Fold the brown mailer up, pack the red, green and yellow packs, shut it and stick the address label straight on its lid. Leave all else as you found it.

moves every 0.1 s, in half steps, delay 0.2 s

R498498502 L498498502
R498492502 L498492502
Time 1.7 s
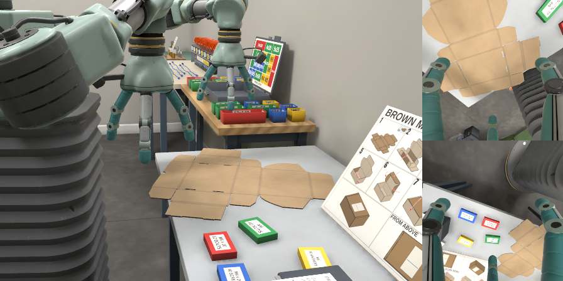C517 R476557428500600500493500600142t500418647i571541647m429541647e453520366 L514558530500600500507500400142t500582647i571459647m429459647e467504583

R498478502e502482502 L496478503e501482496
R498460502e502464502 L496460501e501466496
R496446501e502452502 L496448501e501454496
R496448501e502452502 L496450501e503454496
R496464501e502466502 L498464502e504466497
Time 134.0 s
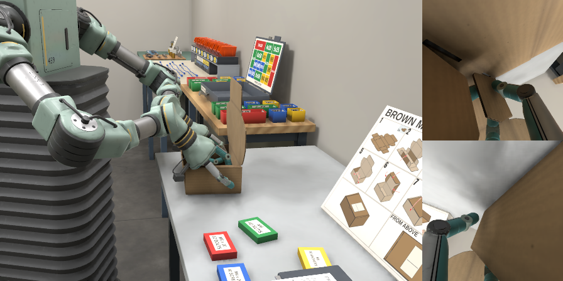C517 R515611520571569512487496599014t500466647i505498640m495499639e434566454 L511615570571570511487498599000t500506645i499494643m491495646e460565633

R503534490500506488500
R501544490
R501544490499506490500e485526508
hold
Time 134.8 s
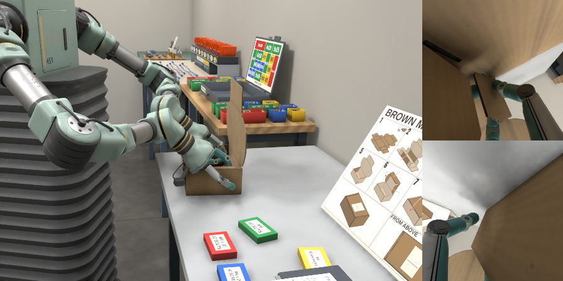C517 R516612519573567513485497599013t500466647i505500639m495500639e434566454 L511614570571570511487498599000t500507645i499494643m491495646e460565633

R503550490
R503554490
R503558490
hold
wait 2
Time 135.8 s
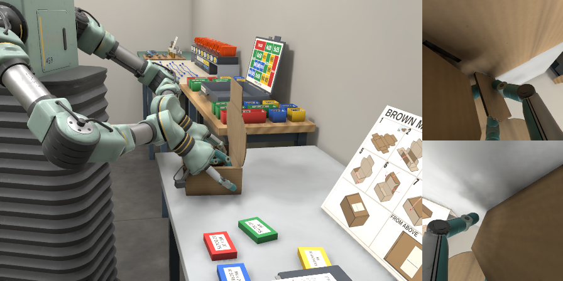C517 R516613519574566514484498599014t500466647i504501640m494501639e434566453 L511614571571570511487498599001t500507645i500493643m490494647e460565633

L486434498496504503500t500502499i502499499m497499499e510476515
L475414497493506507500t500503499i503498500m498500499e515462524
Rm519493486 L474410499488508520500t500513500i514495502m490496499e520448530
L476420499486508532500t500524500i523491503m481490499
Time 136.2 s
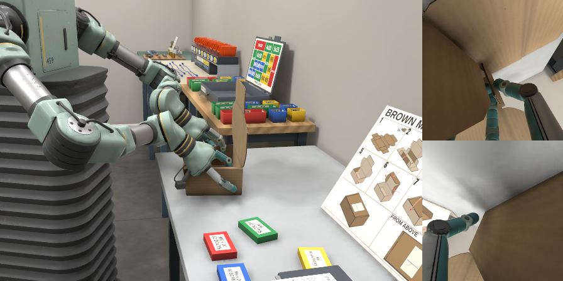C517 R516613518574566513485498599014t500466647i504499639m494499639e434566454 L509606571570571509489499599007t500511645i502492643m487492647e462562635

L478432499485508542500t500519501i521493503m485492500
L479442497484510547500t500510501i515495501m492495500
L483458482478510545500
L490478469471512542500
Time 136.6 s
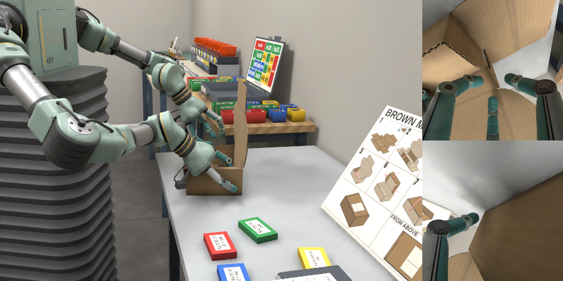C517 R517613518574566512486498599014t500466647i504499639m494499639e434566454 L505595570556583500493505600046t500532646i524485647m472484646e465553639

L494494454467512539500
L499504448464512535500
L502518437462512533500
L504530427460512532500
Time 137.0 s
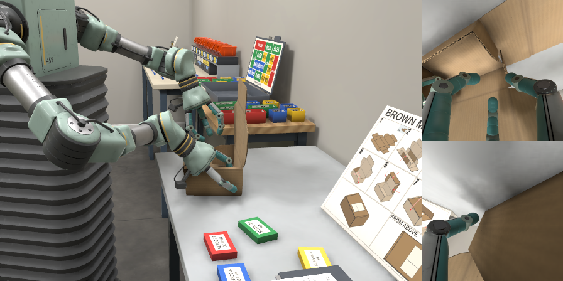C517 R517613518574566512486498599014t500466647i504499639m494499639e434566454 L502593564536592483496520598048t500532647i527484646m472484646e465551641

L509546414458510530500
L511558404457508528500
L514568395459506524500
L514570393462504519500
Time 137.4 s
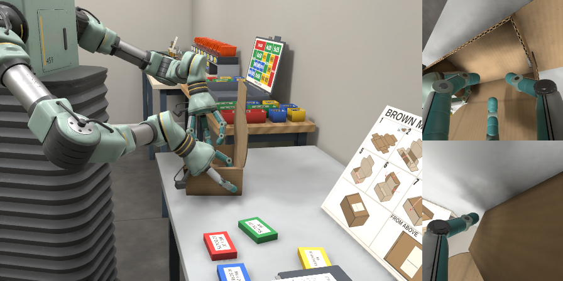C517 R517613518574566512486498599014t500466647i504499639m494499639e434566454 L503599551519590461497540591048t500532647i527484646m472484646e463558637

L510552420471502512500
L506530453
hold
hold
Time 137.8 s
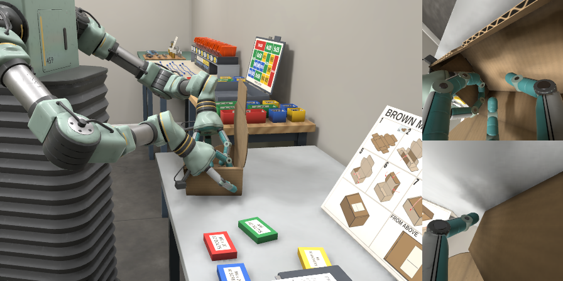C517 R517613518574566512486498599014t500466647i504499639m494499639e434566454 L504607537510583446494555583048t500532647i527484646m472484646e461566628

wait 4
L502502502
L502504502
hold
hold
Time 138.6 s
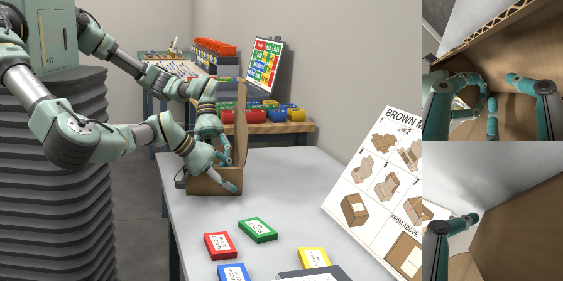C517 R517613518574566512486498599014t500466647i504499639m494499639e434566454 L505608536510583445494556583048t500532647i527484646m472484646e461567627

L502500500
hold
hold
Rt500513500
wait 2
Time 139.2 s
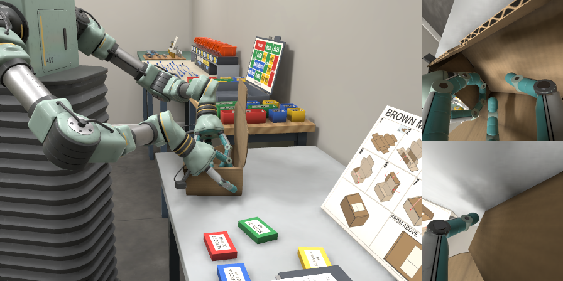C517 R517613518574566512486498599010t500472647i504499639m494499639e434566454 L505608537511583445494556583048t500532647i527484646m472484646e461567627

hold
Rt500505499
Rt500507498
Rt500509497
Rt500511496
Rt500512495
hold
Rt500513494
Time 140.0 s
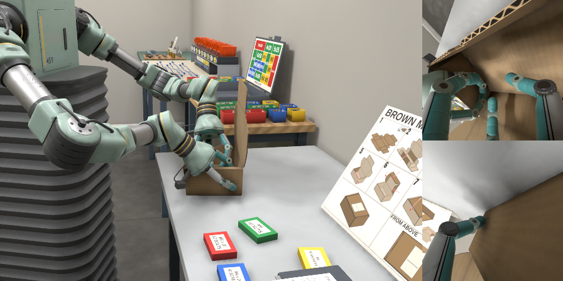C517 R517613518574566511487498599005t500479647i504500639m494500639e434566454 L505608536511583445494556583048t500532647i527484646m472484646e461567627

Rt500513493
Rt500514493
Rt500514493
R494546499
R496534501505506493500
R496522503503504496500
R498508502501502496500t500513494
R501494504497500494500
R501492504t500514495
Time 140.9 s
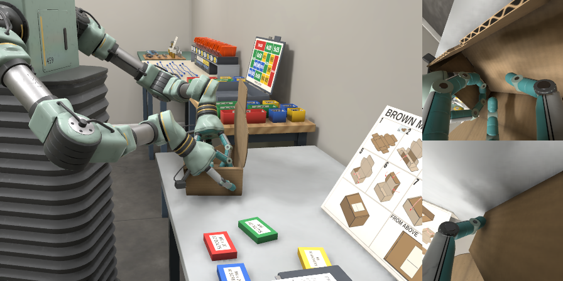C517 R516614518573568512487497599005t500479646i504500639m494500639e434566454 L505608536510583445494556583048t500532647i527484646m472484646e461567627

hold
hold
hold
hold
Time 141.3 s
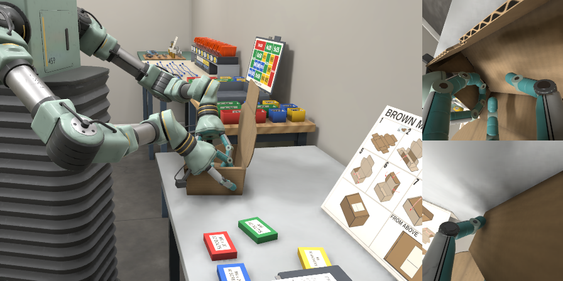C517 R517613519573567511486498599005t500479647i504500639m494500639e434566454 L505608536510583445494556583048t500532647i527484646m472484646e461567628

R498496498500500498500t500513494
hold
Rt500513493
Rt500504495
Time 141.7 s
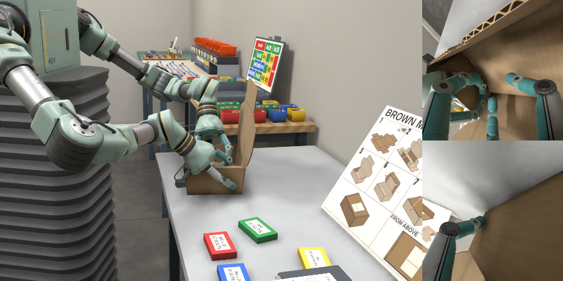C517 R517613518574566511487498599005t500479647i504500639m494500639e434566454 L505608537510583445494556583048t500532647i527484646m472484646e461567628

Rt500499495
Rt500495496
Rt500495497
Rt500496501
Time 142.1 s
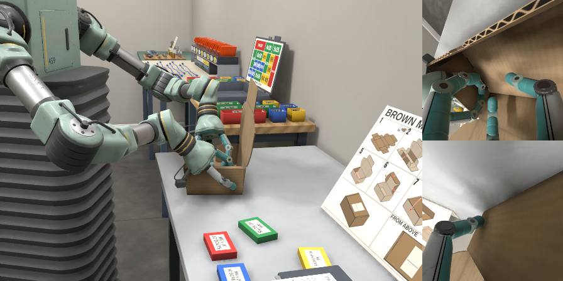C517 R517613518574566511486498599010t500473644i504497639m494497638e434566454 L505608536510583445494556583048t500532647i527484646m472484646e461567628

Rt500499504
hold
Rt500501502
Rt500500501
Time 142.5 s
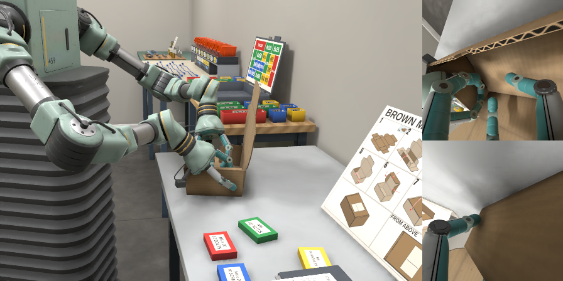C517 R517613518574566511486498599014t500470647i505495638m495496638e434566454 L505608536510583445494556583048t500532647i527484646m472484646e461567628

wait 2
Rt500500501
hold
R498498498t500500501
Rt500500501
Rt500500501
Rt500500501
Rt500500501
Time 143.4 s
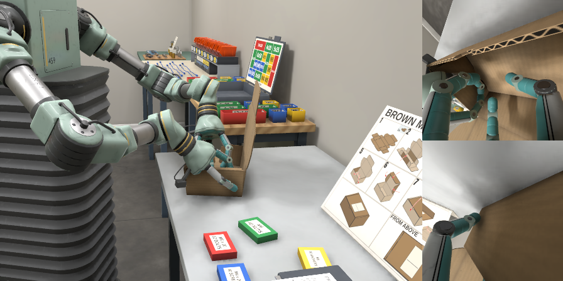C517 R517613518574566511486498599015t500468649i505495638m495495638e434566454 L505608536510583445494556583048t500532647i527484646m472484646e461567628

Rt500500501
Rt500500501
Rt500500501
R498496500t500500501
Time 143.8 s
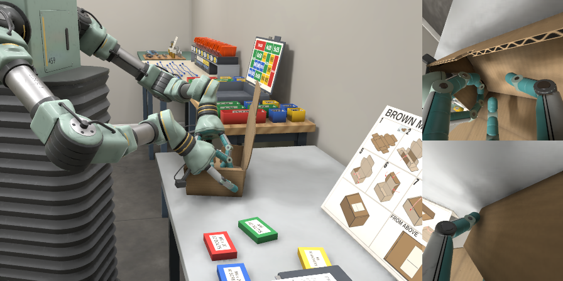C517 R517613518574567511487499599015t500467651i505495638m495495637e434566454 L505608536510583445494556583048t500532647i527484646m472484646e461567628

R498494500
R498492500
hold
hold
hold
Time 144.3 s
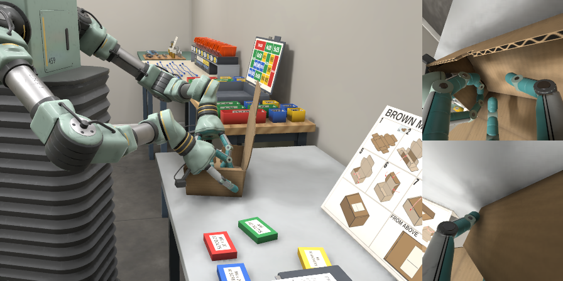C517 R517612518574566511487498599016t500466652i505495638m495495637e434566454 L505608536510583445494556583048t500532647i527484646m472484646e461567628

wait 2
R498502498
R496508499500502498500
R496512497
R494514499502502498500
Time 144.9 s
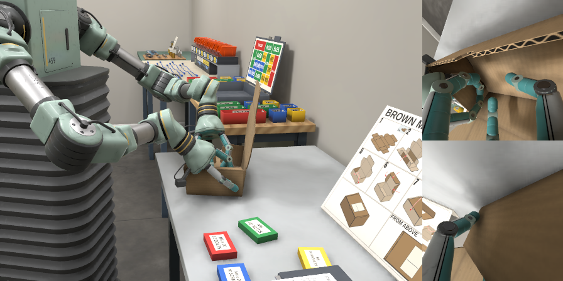C517 R517612518574566511487498599016t500466652i505495638m495495637e434566454 L505608536510583445494556583048t500532647i527484646m472484646e461567628

R494520499502502498500
R494522499
R494522499501502496500
R494522499
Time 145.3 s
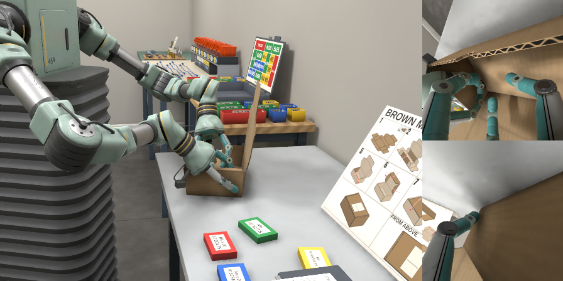C517 R517613518574566511488498599016t500467652i504495638m494495637e433567454 L505608537510583445494556583048t500532647i527484646m472484646e461567628

R494520499
hold
hold
hold
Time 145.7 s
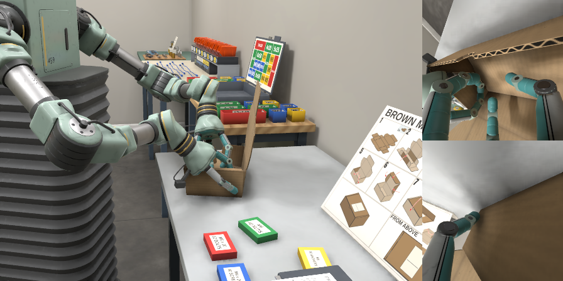C517 R516614518573568510488498599016t500467652i504495638m494495637e434566454 L505608537510583445494556583048t500532647i527484646m472484646e461567627

R500498500500500500500
hold
hold
hold
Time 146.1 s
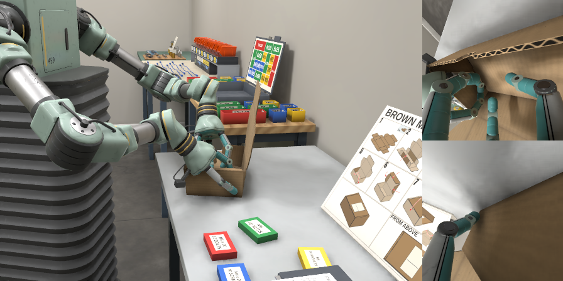C517 R516614518571570510488498599016t500467652i504495638m494495637e435565454 L505608536510583445494556583048t500532647i527484646m472484646e461567627

R496498501
hold
R496506501501500494500
R494514501501502490500
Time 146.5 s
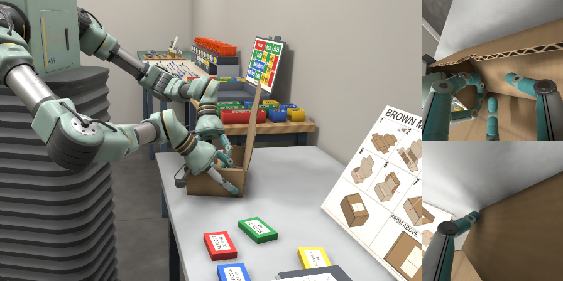C517 R517614518572569510488498599016t500467652i504495638m495495637e434566454 L505608536510583445494556583048t500532647i527484646m472484646e461567628

R492518501501502490500
hold
R492518501501500492500
hold
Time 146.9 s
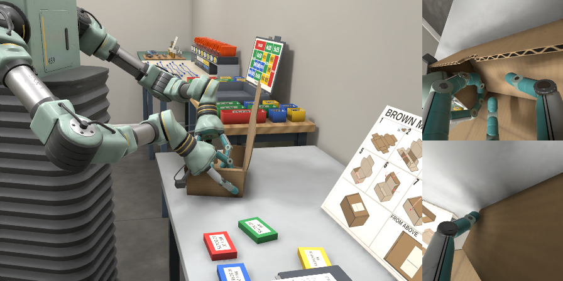C517 R517614517573568510488498599016t500466652i505495638m495495637e434566454 L505608537510583445494556583048t500532647i527484646m472484646e461567628

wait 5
L496496499
hold
hold
hold
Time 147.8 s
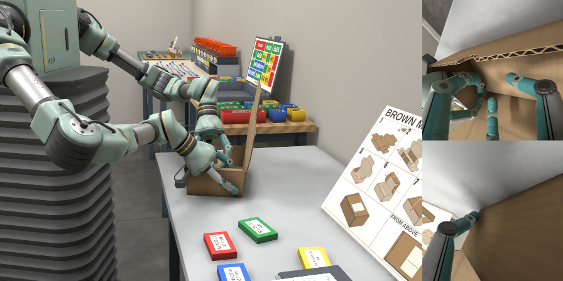C517 R517614518573568510488498599016t500466652i504495638m495495637e434566454 L505608536510583445494556583048t500532647i527484646m472484646e461567628

R492522501
R494526501
R494532503502500488500
R494536503
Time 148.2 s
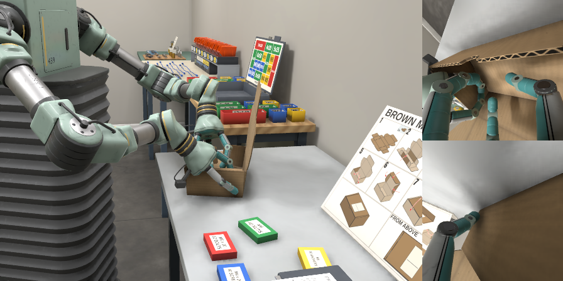C517 R517614518573568510488498599016t500466652i504495638m495495637e434566454 L505608536510583445494556583048t500532647i527484646m472484646e461567628

R494540501502500486500
R494544501
R494548501
R494554501504502485500
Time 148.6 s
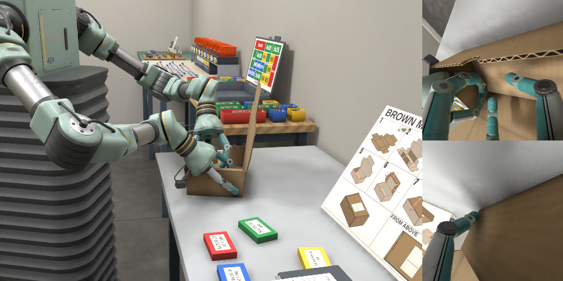C517 R517614518573567510487499599017t500466652i505495638m495495637e434566455 L504608536510583445494556583048t500532647i527484646m472484646e461567627

R494556501506502487500
R492556501
hold
hold
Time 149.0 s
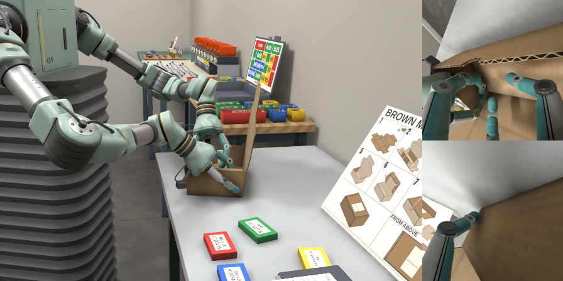C517 R517613518575565509486502599016t500466652i505495638m495495637e434567455 L504608536511583445494556583048t500532647i527484646m472484646e461567627

L508502501515502504500t500496500i497502500m503502500
L514504502527502506500t500488500i491506500m510506500
L519506504538504509500t500488500i491506500
L521508503543504508500t500488500i490506500m510506500
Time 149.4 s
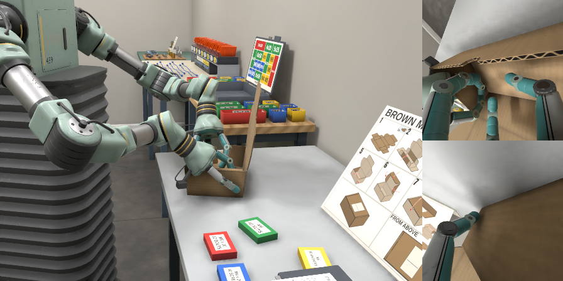C517 R517613518575565509486503599016t500466652i505495638m495495637e434567455 L505608537509586449494551586041t500528647i525485646m475486647e463565625

L523508505546504510500t500494500i491505500m510505500
L523506503546504510500t500495500i496502500m505502500
L523506503546504510500t500496500i496502500m505502500
L521508503543504508500t500496498i496502498m504502498
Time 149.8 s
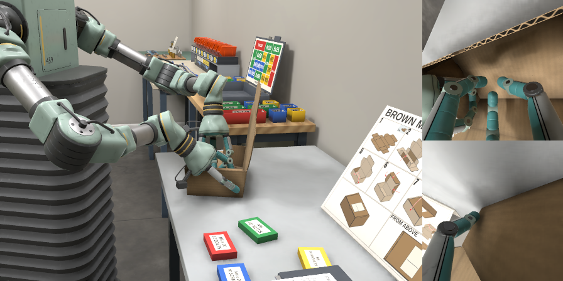C517 R517613518575565509486503599016t500466652i505495638m495495637e434567455 L508610538503595470494530595017t500517647i514492647m486492647e469557615

L514516502531502506500t500491496i489506495m511506494
L508524503519502504500t500498499i498501499m502502499
L504532501t500496499i495503498m505504498
L502534502t500494498i493505496m508505496
